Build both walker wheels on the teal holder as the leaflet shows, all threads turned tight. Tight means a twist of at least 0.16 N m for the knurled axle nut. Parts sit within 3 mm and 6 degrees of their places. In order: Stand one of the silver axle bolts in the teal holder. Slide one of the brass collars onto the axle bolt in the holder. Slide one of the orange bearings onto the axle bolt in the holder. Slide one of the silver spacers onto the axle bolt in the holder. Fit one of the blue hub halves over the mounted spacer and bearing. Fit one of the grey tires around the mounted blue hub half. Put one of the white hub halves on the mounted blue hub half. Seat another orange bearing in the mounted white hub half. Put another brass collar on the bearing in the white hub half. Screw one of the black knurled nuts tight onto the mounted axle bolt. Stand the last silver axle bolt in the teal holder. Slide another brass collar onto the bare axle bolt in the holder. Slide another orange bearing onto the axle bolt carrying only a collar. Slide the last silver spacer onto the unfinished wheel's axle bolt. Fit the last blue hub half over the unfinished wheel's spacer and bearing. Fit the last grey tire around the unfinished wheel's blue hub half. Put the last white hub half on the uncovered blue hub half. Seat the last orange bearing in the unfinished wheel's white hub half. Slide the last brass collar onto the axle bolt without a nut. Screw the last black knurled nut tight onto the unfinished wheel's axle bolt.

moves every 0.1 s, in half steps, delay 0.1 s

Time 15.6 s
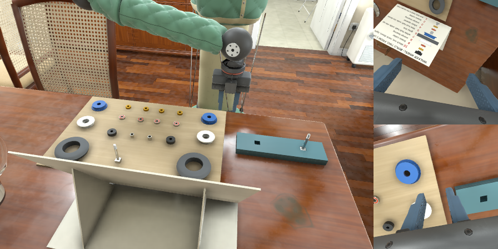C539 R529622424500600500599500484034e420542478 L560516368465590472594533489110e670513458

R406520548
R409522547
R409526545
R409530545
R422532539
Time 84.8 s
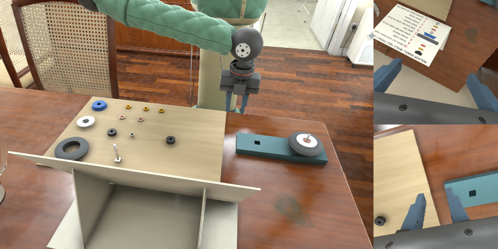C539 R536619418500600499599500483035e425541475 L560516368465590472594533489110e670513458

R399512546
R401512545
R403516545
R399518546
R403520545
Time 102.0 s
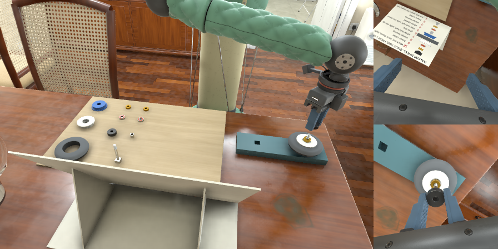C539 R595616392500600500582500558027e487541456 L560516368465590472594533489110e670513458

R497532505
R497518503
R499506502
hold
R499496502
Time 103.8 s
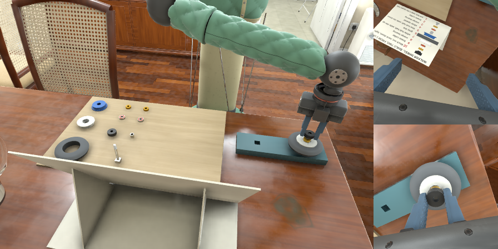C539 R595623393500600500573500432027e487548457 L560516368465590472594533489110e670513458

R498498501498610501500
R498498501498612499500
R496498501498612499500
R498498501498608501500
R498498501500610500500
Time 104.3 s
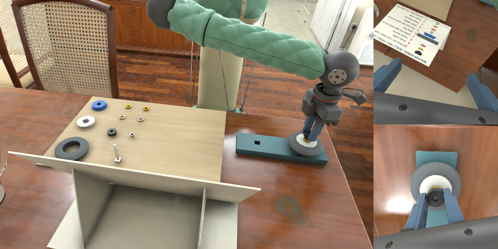C539 R595623393500600500490500401027e487551457 L560516368465590472594533489110e670513458

R498498501498612501500
R498498501498610501500
R498498501498610501500
R498498501498610501500
R498498501498612501500
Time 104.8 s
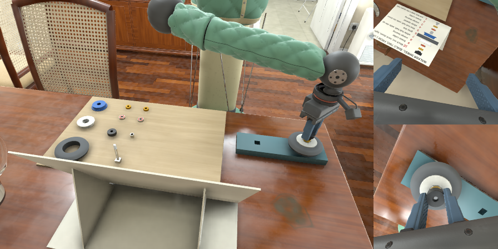C539 R595623393500600501409500459027e487555458 L560516368465590472594533489110e670513458

R498498501498610501500
R498498501498612501500
R498498501498610501500
R499498502498612501500
R499498502498608501500
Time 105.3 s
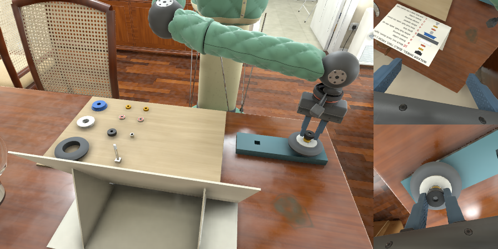C539 R595623393500600501419500558027e487559459 L560516368465590472594533489110e670513458

R498498501498612501500
R498498501498606501500
R498498501498600501512
R498498501498562501500
hold
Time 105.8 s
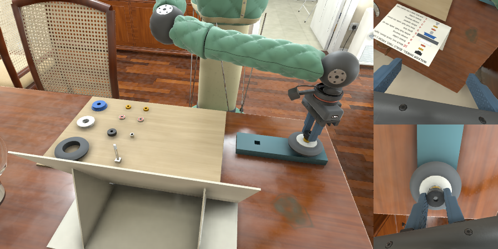C539 R595623393499600500504500600027e488564461 L560516368465590472594533489110e670513458

hold
hold
hold
hold
hold
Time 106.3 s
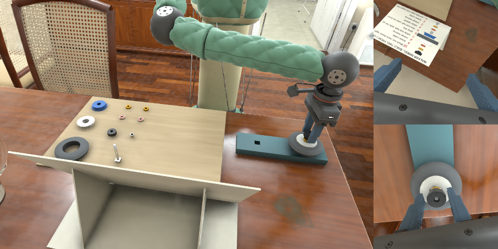C539 R595624392499600500505500600039e488564461 L560517368465590472594533489110e670513458

R499496504499496498500
R499496504500472500500
R499496502500444500500
R499496502500418500500
R498498501500400500500
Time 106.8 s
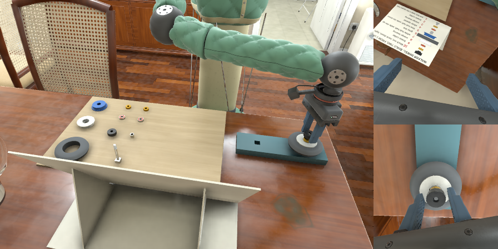C539 R595624393500600500467500594039e487562460 L560516368465590472594533489110e670513458

R498496501500392500500
R499494502500390500500
R497496505500392500500
R499496502500390500500
R498496501500390500500
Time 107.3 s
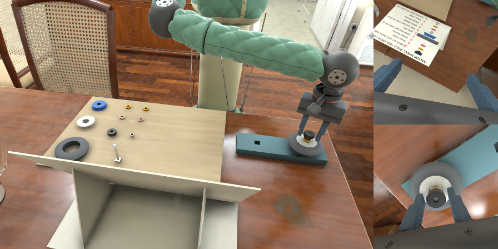C539 R595624393499600500405500530039e487556459 L560516368465590472594533489110e670513458

R499496502500388500500
R499496502500388500500
R499496502502388499500
R499496502502388499500
R499496502500390500500
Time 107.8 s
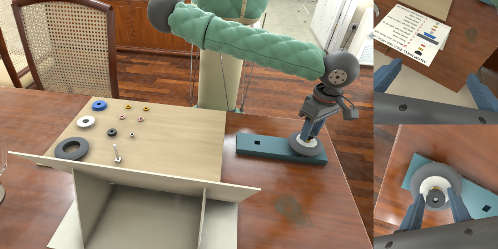C539 R595624393499600500426500433039e487552457 L560516368465590472594533489110e670513458

R499494502499390498500
R499496502499390498500
R496498501500392500500
R497496503500390500500
R499496502500390500500
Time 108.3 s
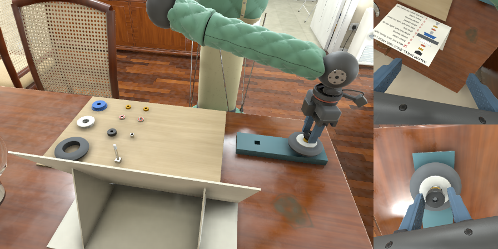C539 R595624392500600500521500402039e487548457 L560516368465590472594533489110e670513458

R499496502500390500500
R499496502500390500500
R499496502500392500500
R499496502500390500500
R499496502500388500500
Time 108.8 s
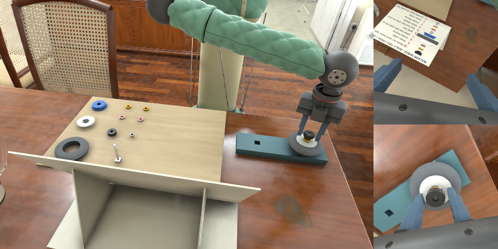C539 R595624392500600500598500479039e487545456 L560516368465590472594533489110e670513458

R499496502500390500500
R499496502500394500500
R499496502500406500500
R499496502500428500500
R499496502500462500500
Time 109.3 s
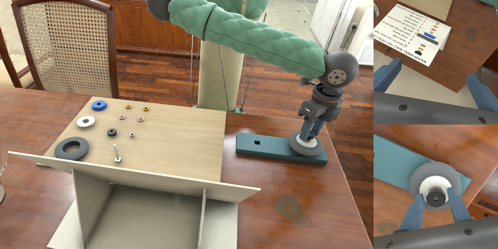C539 R595624393500600500581500559039e487543456 L560516368465590472594533489110e670513458

R498496501500488500500
hold
hold
R499498504500500500481
hold
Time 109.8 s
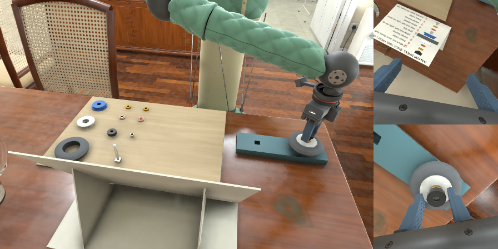C539 R595624393500600500574500568037e487543456 L560516368465590472594533489110e670513458

hold
hold
R499496502500506500500
R499496502500530500500
R499496502500558500500e517520501
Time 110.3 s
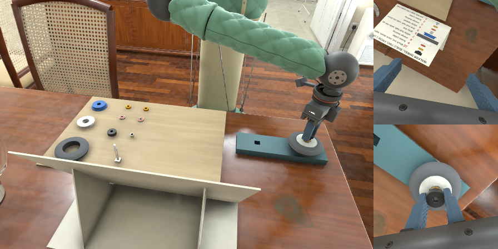C539 R595624393500600500583500556027e487543456 L560516368465590472594533489110e670513458

R499496502498584501500
R497496503498604501500
R497496503499610498500
R498496501499612498500
R499496502500610500500
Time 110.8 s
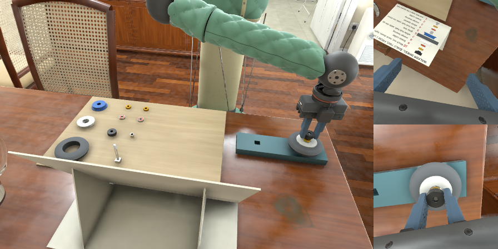C539 R595624393500600500596500473027e487546456 L560516368465590472594533489110e670513458

R499496502500612500500
R499496502498610501500
R499496502500610500500
R498496501500612500500e516530506
R498496501498610501500
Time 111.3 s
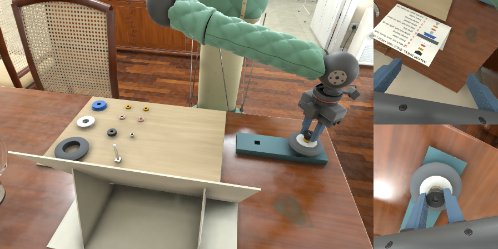C539 R595624393500600501525501403027e487549457 L560516368465590472594533489110e670513458

R499496502498612501500
R499496502498610499500
R499496502498612499500
R498496501500608500500
R498496501500610500500
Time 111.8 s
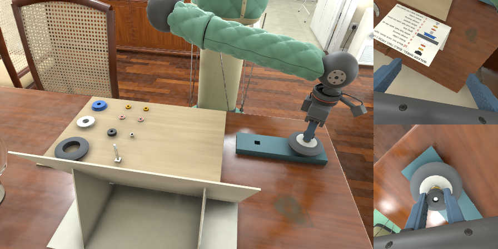C539 R595624393500600501429500430027e487553458 L560516368465590472594533489110e670513458

R498496501498612501500
R499496502498610501500
R498496501498610501500
R498496501498610501500
R499496502498608501500
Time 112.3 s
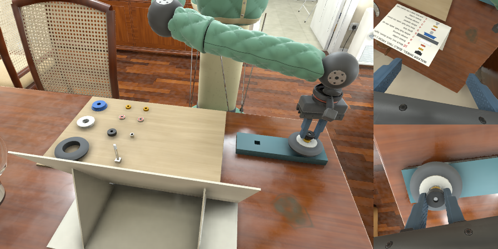C539 R595624393500600500407500536027e487557459 L560516368465590472594533489110e670513458

R499496502498610501500
R499496502500612500500
R499496502500608500500
R499496502500608500500
R499496502498592501500
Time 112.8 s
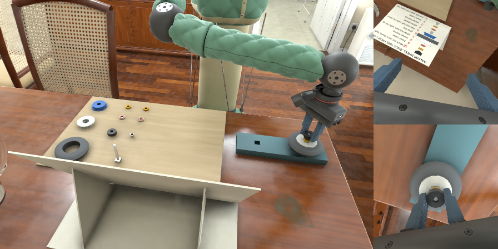C539 R595624393500600500482500598027e487562460 L560516368465590472594533489110e670513458

R499496502498574501512
R499496502500542500500
hold
hold
R499498502499496498500
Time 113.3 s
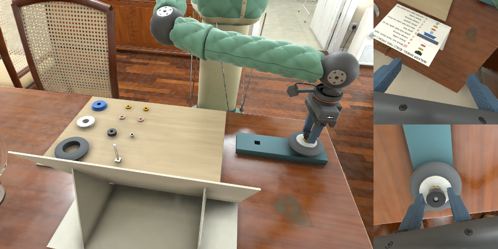C539 R595624393500600500508500600039e488564461 L560516368465590472594533489110e670513458

R499496502499472498500
R499496502500444500500
R499496502498418501500
R499496502498400501500
R496496501500392500500
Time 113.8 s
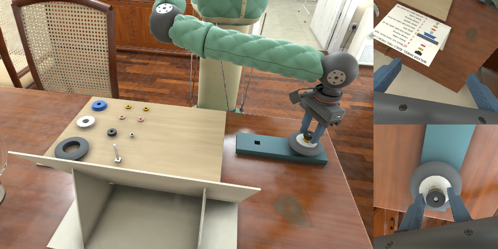C539 R595624393500600500444500583039e487561460 L560517368465590472594533489110e670513458

R498496501500388500500
R497496503500388500500
R499494502500388500500
R499496502500390500500
R499496502500390500500
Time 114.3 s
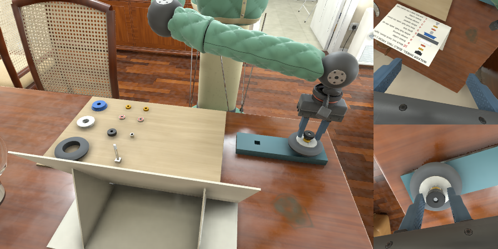C539 R595624393500600500400500503039e487555458 L560516368465590472594533489110e670513458

R499496502500388500500
R498496501500392500500
R499498502500388500500
R499496502500388500500
R499494502500392500500
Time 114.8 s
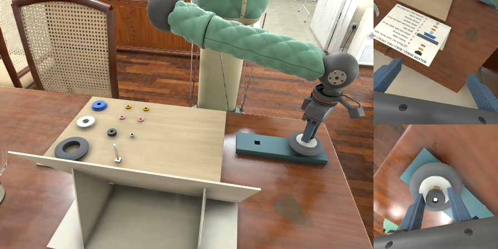C539 R595624393500600500448500415039e487551457 L560517368465590472594533489110e670513458

R499496502500390500500
R499496502500390500500
R499496502502388499500
R497496503502388499500
R497496503500392500500
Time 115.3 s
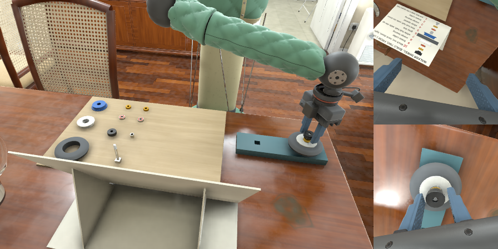C539 R595624393500600500547500412039e487547457 L560516368465590472594533489110e670513458

R498496501500390500500
R501496502500388500500
R499496502500390500500
R499496502500390500500
R499498502500388500500
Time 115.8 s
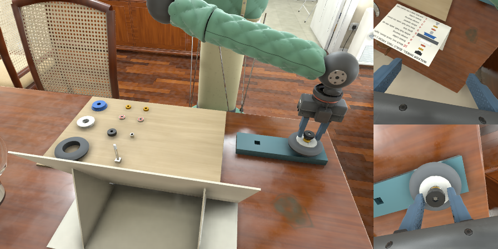C539 R595624392500600500600500506039e487545456 L560516368465590472594533489110e670513458

R499496502500394500500
R499496502500408500500
R499496502500430500500
R499496502500462500500
R499496502500486500500
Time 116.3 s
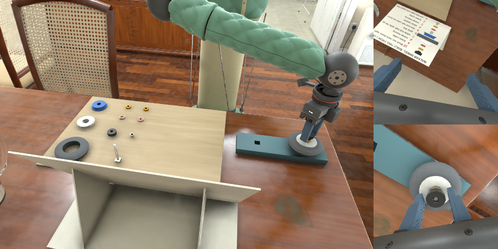C539 R595624393500600500577500564039e487543456 L560516368465590472594533489110e670513458

hold
hold
R497496503500500500481
hold
hold
hold
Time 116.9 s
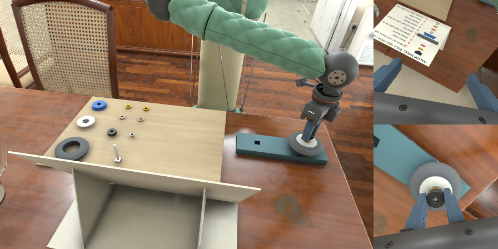C539 R595624393500600500576500565027e487543456 L560516368465590472594533489110e670513458

R499496502500506500500
R499496502500530500500
R499496502500556500500
R499496502500582500500
R499496502499602498500e515526502
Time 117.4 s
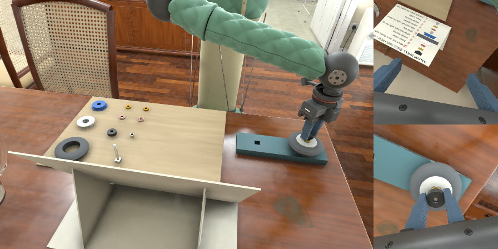C539 R595624393499600500595500531027e487544456 L560517368465590472594533489110e670513458

R499496502498610499500
R499496502498608501500
R499496502500612500500
R499496502499610498500
R498496501498612499500
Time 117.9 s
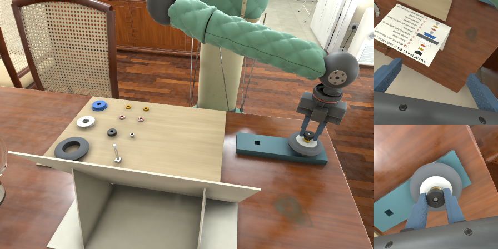C539 R595624393500600500567500426027e487547457 L560516368465590472594533489110e670513458

R498496501498608501500
R498496501500612500500
R498496501498612501500
R499496502498610501500
R499496502498612501500
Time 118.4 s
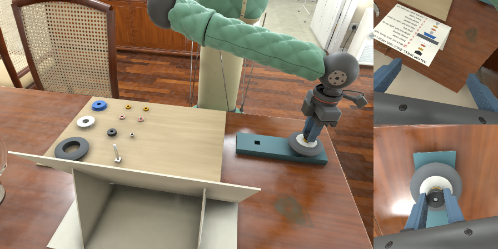C539 R595624393500600501470500405027e487550457 L560516368465590472594533489110e670513458

R499496502498610501500
R497496503498610501500e512530507
R497496503498608501500
R496498501500610500500
R498498501500612500500
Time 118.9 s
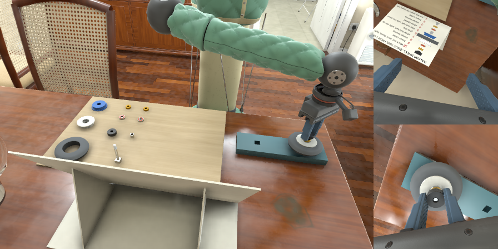C539 R595624393500600500402501478027e486555458 L560516368465590472594533489110e670513458

R499496502500610500500
R499496502499610502500
R497496503501612502500
R497496503500610500500
R497496503500610500500
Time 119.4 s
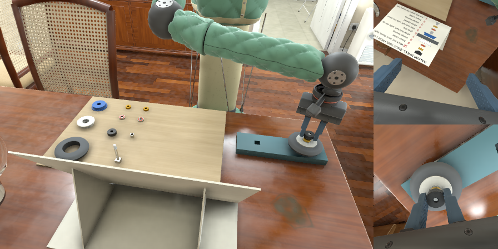C539 R595624393500600500424500565027e487559459 L560517368465590472594533489110e670513458

R499496502500612500500
R499496502500608500500
R499496502500592500500
R499496502500574500512
R499496502500542500500
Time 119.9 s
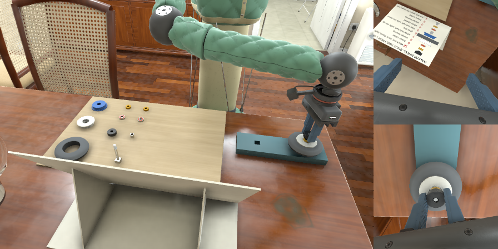C539 R595624393500600500504500600027e487564461 L560516368465590472594533489110e670513458

hold
hold
R499498502500496500500
R499498502500472500500
R499496502500444500500
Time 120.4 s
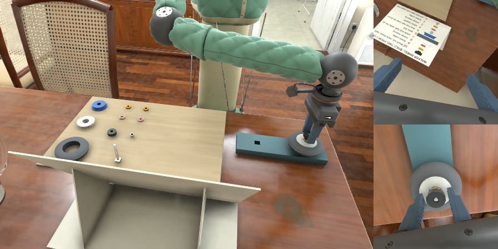C539 R595624393500600500502500600039e487564461 L560516368465590472594533489110e670513458

R499496502500418500500
R499496502500400500500
R499496502500392500500
R499494502500390500500
R497496503500390500500
